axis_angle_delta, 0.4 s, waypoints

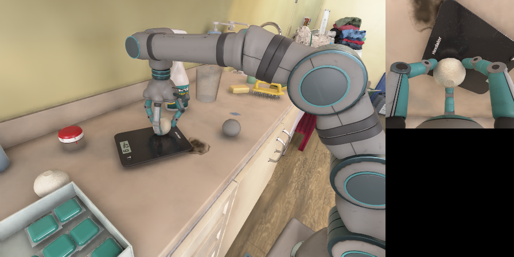R 636 74 61, 0 0 -100, 34 94 0, 62, tips 0 -41 178, 36 20 178, -35 19 178. Camera 140 429 446, 58 -61 -55, -69 -72 7

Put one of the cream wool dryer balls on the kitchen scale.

position: 0.0 0.0 -0.1; gripper: 9.5; thumb: 0.0 -1.6 0.1; index: 1.4 0.8 0.1; middle: -1.4 0.9 0.1
